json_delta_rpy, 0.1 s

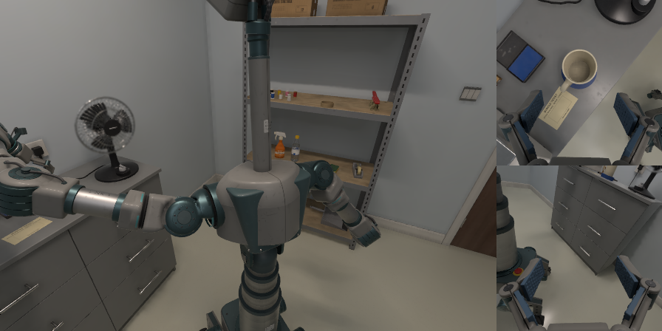R 280 -285 201, 16 96 -23, 94 -8 34, 96. L 537 642 454, 45 -12 -88, -27 -96 -1, 96. Base. Camera -464 306 893, 77 -41 -48, -46 -89 1

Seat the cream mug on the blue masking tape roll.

{"done": true}
